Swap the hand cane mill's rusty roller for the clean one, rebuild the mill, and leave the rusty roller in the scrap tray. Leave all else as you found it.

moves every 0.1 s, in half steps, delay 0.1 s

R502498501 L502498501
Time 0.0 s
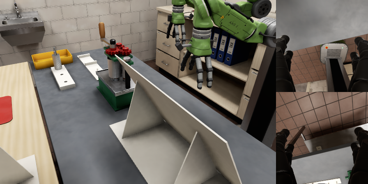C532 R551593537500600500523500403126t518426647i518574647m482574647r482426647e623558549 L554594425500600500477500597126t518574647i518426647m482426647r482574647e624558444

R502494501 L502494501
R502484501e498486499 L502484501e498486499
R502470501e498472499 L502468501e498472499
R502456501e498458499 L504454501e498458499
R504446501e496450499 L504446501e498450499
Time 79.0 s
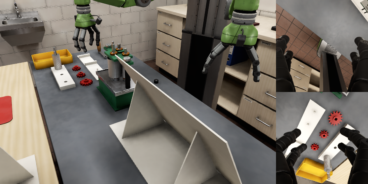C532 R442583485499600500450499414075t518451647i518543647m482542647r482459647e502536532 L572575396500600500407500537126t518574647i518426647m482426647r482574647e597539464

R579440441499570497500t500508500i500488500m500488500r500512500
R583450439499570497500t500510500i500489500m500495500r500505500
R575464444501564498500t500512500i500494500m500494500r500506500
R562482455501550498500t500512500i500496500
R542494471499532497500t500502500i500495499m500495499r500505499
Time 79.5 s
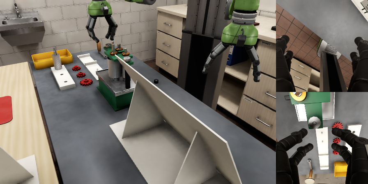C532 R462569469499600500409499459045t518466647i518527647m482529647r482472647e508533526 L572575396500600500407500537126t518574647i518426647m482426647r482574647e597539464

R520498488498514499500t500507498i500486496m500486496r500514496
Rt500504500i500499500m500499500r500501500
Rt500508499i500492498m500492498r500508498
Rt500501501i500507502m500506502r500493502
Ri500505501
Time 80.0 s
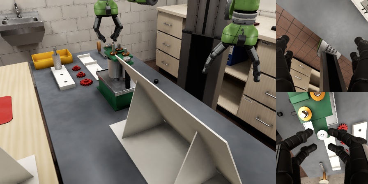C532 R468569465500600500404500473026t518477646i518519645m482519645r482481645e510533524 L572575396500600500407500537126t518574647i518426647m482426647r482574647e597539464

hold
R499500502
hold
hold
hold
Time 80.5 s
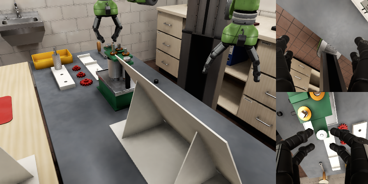C532 R467569465500600500404500473033t518475647i518524647m482524647r482475647e510533524 L572576396500600500407500537126t518574647i518426647m482426647r482574647e597539464

R502512505t500505500i500495500m500495500r500505500
R502524505
R501530503t500505500i500495500m500495500r500505500
R499524502t500501500i500498500
R501514503t500506498i500491497m500491497r500509497
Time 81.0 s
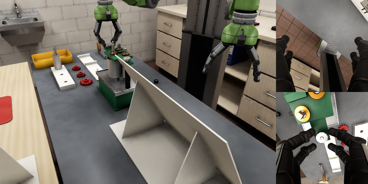C532 R467574465500600500404500473023t518480647i518520647m482520647r482480647e510537524 L572575396500600500407500537126t518574647i518426647m482426647r482574647e597539464

Rt500502500i500498500m500498500r500502500
Rt500506498i500491497m500491497r500509497
Rt500499501i500502501m500502501r500498501e502478501
R501500503r500498501
hold
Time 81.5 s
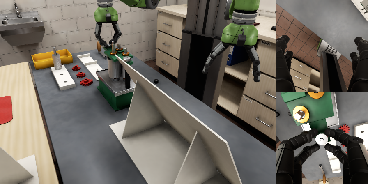C532 R467575465500600500404500473013t518484646i518514645m482514645r482486645e510538525 L572575396500600500407500537126t518574647i518426647m482426647r482574647e597539464

Re500482500
Re500480500
Re500488500 Le499502497
hold
R501498503500500500500
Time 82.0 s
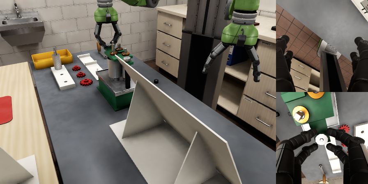C532 R467575465500600500404500472018t518483647i518517646m482517646r482483646e510536525 L572575396500600500407500537126t518574647i518426647m482426647r482574647e597539464

hold
Rt500503500i500498500m500498500r500503500
Rt500505500i500496500m500496500r500505500
Rt500505500
Rt500505500i500496500m500496500r500505500
Rt500505500i500496500m500496500r500505500
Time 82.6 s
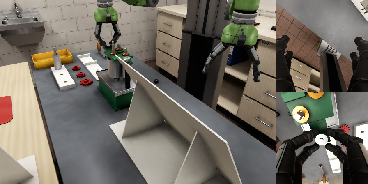C532 R467575465500600500404500473010t518488647i518514646m482513646r482487647e511536525 L572575396500600500407500537126t518574647i518426647m482426647r482574647e597539464

Rt500505500i500496500m500496500r500505500
Rt500500499i500496500m500496500r500505500
Rt500499500i500501500m500496500r500505500
R501500503500494500500i500501500m500496500r500505500
R501500503500458500500m500496500
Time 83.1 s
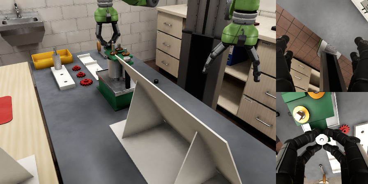C532 R467575465500600500404500473005t518490647i518511647m482509646r482492647e511536525 L572576396500600500407500537126t518574647i518426647m482426647r482574647e597539464

R501500503500418500500t500503499i500495499m500497499r500505498
R501498503500396500500t500507497i500489496m500491496r500510495
R501498503500394500500t500511496i500484494m500486493r500515492
R501498503500394500500t500509496i500486494r500515492
R501498503500394500500
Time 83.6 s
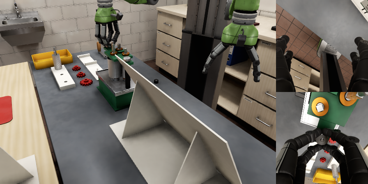C532 R467575465500600500443500418000t519494645i518507646m482506646r482494647e511533526 L572576396500600500407500537126t518574647i518426647m482426647r482574647e597539464

R501498503500394500500r500515493
R501496503500394500500
R501498503500394500500
R501498503498394499500e500496500
R501498503498394499500
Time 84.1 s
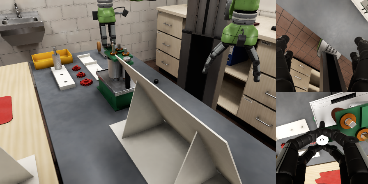C532 R467575465500600500536500407000t519495645i518507645m482506646r482495647e512528527 L572576396500600500407500537126t518574647i518426647m482426647r482574647e597539464

R501498503500394500500e498498499
R501498503499394502500e499502497
R501498503499392502500
R500498504500392500500e498498499
R500498504500394500500e497500496
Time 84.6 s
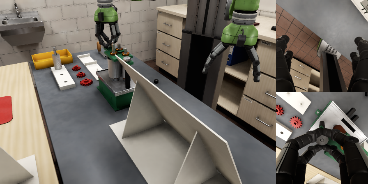C532 R467575465500600499597500478000t519495645i518507645m482506646r482495647e512528527 L572576396500600500407500537126t518574647i518426647m482426647r482574647e597540464

R501498503500394500500e499500497
R500498504500394500500e499500497
R500498504500394500500
R500498504499394502500e498500499
R500498504499394502500
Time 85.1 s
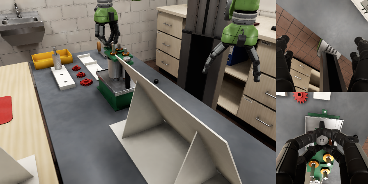C532 R467575465501600500573500568000t519495645i518507645m482506646r482495647e512527527 L572576396500600500407500537126t518574647i518426647m482426647r482574647e597540464

R500498504500394500500
R500498504500392500500
R498498503500392500500m500487494
R501498503500394500500
R501498503500394500500
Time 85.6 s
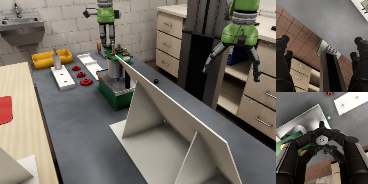C532 R467575465500600500485500599000t519495645i518506645m482506646r482495647e512524527 L572575396500600500407500537126t518574647i518426647m482426647r482574647e597540464

R501498503498394499500
R499498502498394499500
R501500503500394500500
R501498503499400502500
R501500503500436500500t499507497
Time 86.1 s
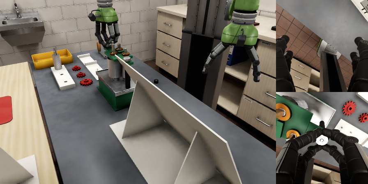C532 R467575465500600500410500543000t519495645i518506645m482506646r482495647e512522527 L572575396500600500407500537126t518574647i518426647m482426647r482574647e597540464

R501500503500476500500
R501498503500496500500t499505498i500490496m500489495r500513494
Rt500504499i500492497m500491496r500511495
Rt500504498
Rt500504498
Rt500501499i500496498m500495497r500507496e497508498
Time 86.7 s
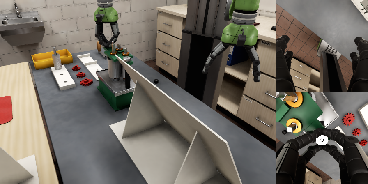C532 R467575465500600500401500516000t519494646i518507646m482506646r482494647e512522528 L572575396500600500407500537126t518574647i518426647m482426647r482574647e597540464

Rt499495501i500503500m500503500r500498499
Rt499491501i500508501m500508500r500491499
Rt499491501i500509501m500508501r500491500
Rt500493501i500508501m500507501r500491500
Rt500497500i500503500r500496500
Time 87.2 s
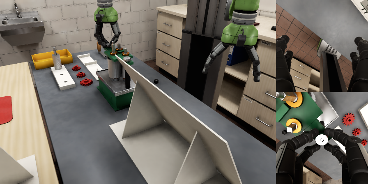C532 R467575465500600500401500516014t518485647i518515647m482514647r482486646e512523527 L572575396500600500407500537126t518574647i518426647m482426647r482574647e597540464

Rt501500500r500499500
R501500503500508500500t500501500
R501500503500544500500
R501498503500586500500
R501498503500608500500
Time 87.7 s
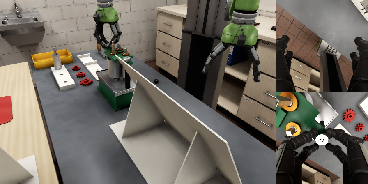C532 R467575465500600500407500537015t518485647i518516646m482515647r482485646e512524527 L572575396500600500407500537126t518574647i518426647m482426647r482574647e597540464

R501498503500612500500
R501500503500610500500
R501500503500610500500
R501500503500612500500
R499498502500612500500
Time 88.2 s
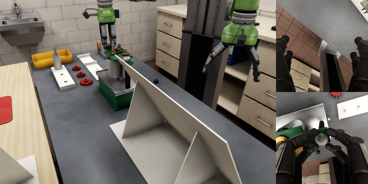C532 R467575466500600500482500598015t518485647i518516646m482515647r482485646e511529527 L572575396500600500407500537126t518574647i518426647m482426647r482574647e597540464

R501498503500610500500
R502498501500610500500
R502500501500612500500e497510496
R501500503500610500500
R501500503500610500500e499500497
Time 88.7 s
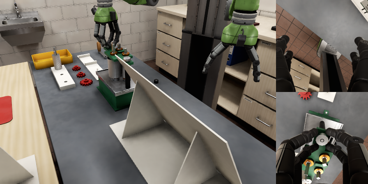C532 R467575465500600500581500559015t518485647i518516646m482515647r482485646e511535526 L572575396500600500407500537126t518574647i518426647m482426647r482574647e597540464

R501498503500612500500
R501498503500612500500e499500497
R501500503500610500500e499498497
R502498501500610500500e499496497
R501500503500612500500e499500497
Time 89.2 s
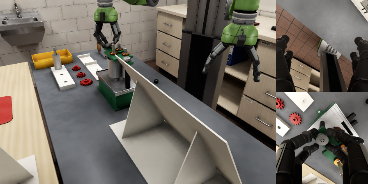C532 R467575465500600500596500472015t518485647i518516646m482515647r482485646e511535526 L572576396500600500407500537126t518574647i518426647m482426647r482574647e597540464

R501498503500612500500e496500495
R501498503500610500500e498500499
R501498503500610500500e498498499
R501500503498612499500e498500499
R502500501498612499500e498502499
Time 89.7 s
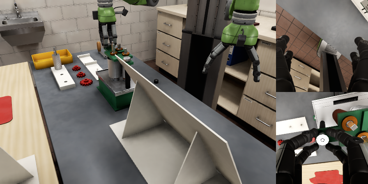C532 R467575466499600500526500403015t518485647i518516646m482515647r482485646e511535525 L572576396500600500407500537126t518574647i518426647m482426647r482574647e597540464

R501500503500612500500e499502497
R501498503500612500500e499500497
R501498503500612500500e498498499
R501498503500610500500e498500499
R501498503500610500500
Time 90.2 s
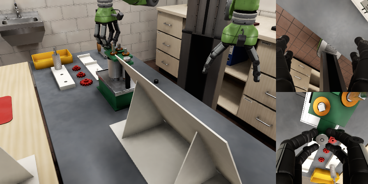C532 R467575466500600501431500428015t518485647i518516646m482515647r482485646e511535525 L572575396500600500407500537126t518574647i518426647m482426647r482574647e597540464

R502498501500610500500
R502498501500604500500
R501500503500566500500
R501498503499526502500
R501498503
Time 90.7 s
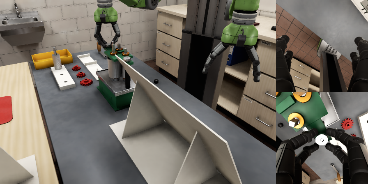C532 R467575465500600501400500499015t518485647i518516646m482515647r482485646e510538524 L572576396500600500407500537126t518574647i518426647m482426647r482574647e597540464

hold
Rt500503500i500498500m500497500r500502500
Rt500505500i500496500m500495500r500504500
Rt500505500i500496500m500494500r500504500
Rt500505500i500495500m500494500r500504500
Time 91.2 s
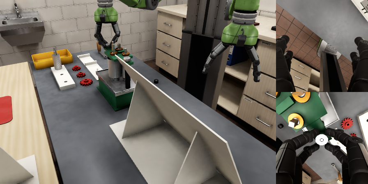C532 R467575465500600500400500499008t518488647i518513646m482511647r482488646e510539524 L572575396500600500407500537126t518574647i518426647m482426647r482574647e597540464

Rt500500499i500495500m500494499r500504500
Ri500495500m500494499r500504500
R501500503500492500500i500495500r500505500
R501500503498456499500i500500499m500496500r500502500
R501498503500414500500t500504499i500495498m500496498r500505498
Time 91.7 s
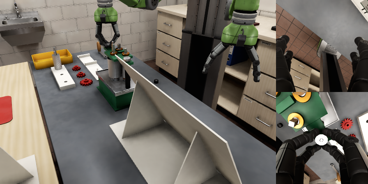C532 R467575465500600500400500494004t518488646i518508647m482507647r482491647e510539524 L572575396500600500407500537126t518574647i518426647m482426647r482574647e597540464

R501498503500394500500t500508497i500490495m500491495r500510495
R502498501500390500500t500510497i500484493m500487493r500514493
R503498504500392500500t500508497
R503498504500392500500t500507497
R501498503500390500500i500489495m500487494r500513494
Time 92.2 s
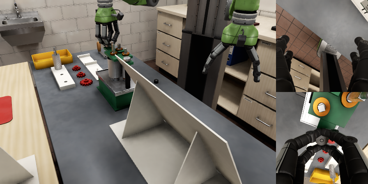C532 R467575465500600500448500415000t519494645i518504645m482504646r482493646e511535525 L572576396500600500407500537126t518574647i518426647m482426647r482574647e597540464

R500498504500390500500
R500498504500390500500
R500498504500392500500
R500498504500392500500
R500498504500390500500
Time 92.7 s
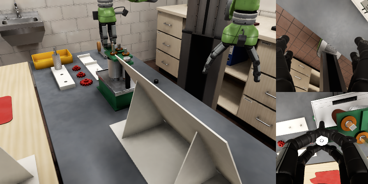C532 R468575465500600500544500410000t519495644i518503645m482504646r482493646e512530526 L572576396500600500407500537126t518574647i518426647m482426647r482574647e597540464

R500498504500390500500e498496499
R500498504500390500500
R498498503500392500500e497500498
R498498503500392500500e497502496
R498498503500390500500e497502496
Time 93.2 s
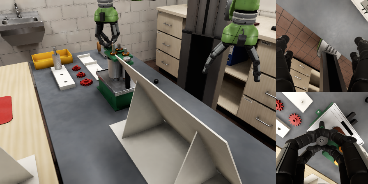C532 R468575465500600500600500498000t519496644i518503644m482504646r482493646e512529527 L572576396500600500407500537126t518574647i518426647m482426647r482574647e597540464

R498498503500390500500e497498498
R498498503500390500500e498498499
R498498503500390500500e498500499
R499498502500390500500e499500497
R499498502499392502500e498500499
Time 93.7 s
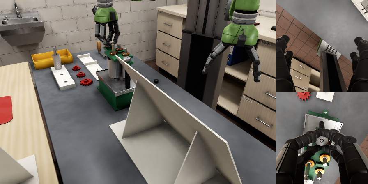C532 R467575465501600500555500584000t519496644i518502644m482504646r482493646e512529527 L572575396500600500407500537126t518574647i518426647m482426647r482574647e597540464

R499498502499392502500e498500499
R499498502500390500500e498498499
R499498502500390500500e497498498
R499498502500390500500e498502499
R499498502498390499500
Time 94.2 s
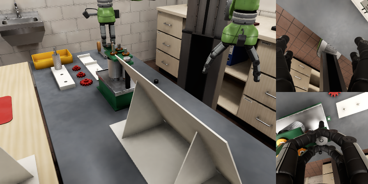C532 R467575466500600500459500591000t519496644i518502644m482502645r482495645e512528527 L572575396500600500407500537126t518574647i518426647m482426647r482574647e597540464

R502498501498390499500r500512495
R502498501500390500500
R502498501500398500500
R502498501500434500500
Re498516499
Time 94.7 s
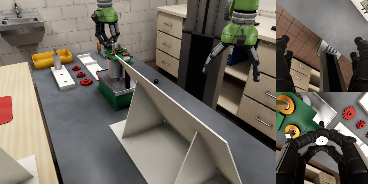C532 R467575465500600500405500530000t519496644i518502644m482502645r482495645e512525527 L572575396500600500407500537126t518574647i518426647m482426647r482574647e597540464

Re498520499
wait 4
R503498502
hold
hold
Rt499503499i500492497m500491496r500509496
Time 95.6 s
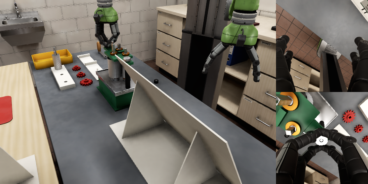C532 R467575465500600500403500526000t519496644i518502644m482502645r482496645e512526527 L572575396500600500407500537126t518574647i518426647m482426647r482574647e597540464

Rt499498500i500500499m500500498r500501498
Rt499492502i500509502m500509501r500492501
Rt499490502i500512501m500512501r500490501
Rt499490503i500513502m500513502r500489502
Rt500495501i500511501m500511501
Ri500504501m500504501r500497501
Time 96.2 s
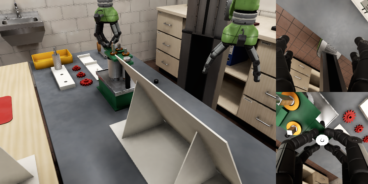C532 R468575465500600500403500526013t518485647i518514646m482514646r482486647e512526527 L572575396500600500407500537126t518574647i518426647m482426647r482574647e597540464

Ri500499500m500499500
R501500503500524500500t500501500i500498500m500498500r500501500
R501500503500566500500i500498500
R501498503500598500500
R501498503500610500500
